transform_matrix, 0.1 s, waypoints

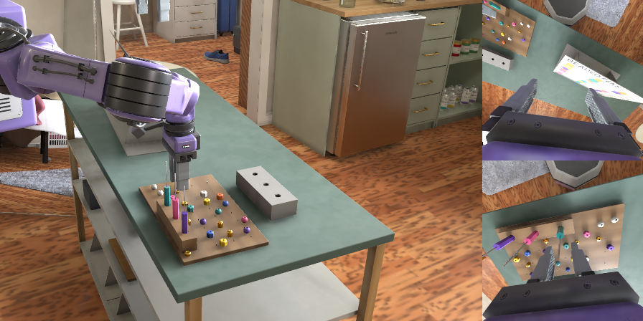R 411 -302 100, 0 0 -100, 26 97 0, 34. L 562 43 402, 0 0 -100, 0 100 0, 94. Base. Camera -214 -1242 721, 58 68 -45, 77 -64 4
right matrix: -0.966 0.258 -0.001 0.411 0.258 0.966 -0.002 -0.302 0.001 -0.002 -1.000 0.100; gripper: 0.034
left matrix: -1.000 0.005 0.003 0.562 0.005 1.000 0.004 0.043 -0.003 0.004 -1.000 0.402; gripper: 0.094
base: 0.000 0.000 0.000

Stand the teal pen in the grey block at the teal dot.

right matrix: -0.967 0.255 -0.002 0.407 0.255 0.967 0.003 -0.300 0.003 0.002 -1.000 0.099
left matrix: -1.000 0.006 0.002 0.562 0.006 1.000 0.004 0.043 -0.002 0.004 -1.000 0.402
